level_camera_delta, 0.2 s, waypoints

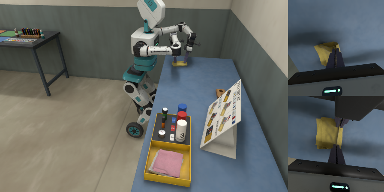R 303 832 1815, 13 99 -2, -11 0 -99, 2. L 397 832 1804, -16 99 2, -11 0 -99, 5. Base. Camera 888, -1 57 82, 100 1 0

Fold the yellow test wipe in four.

R500509499500500500498 L500509499500500500502 B500500500
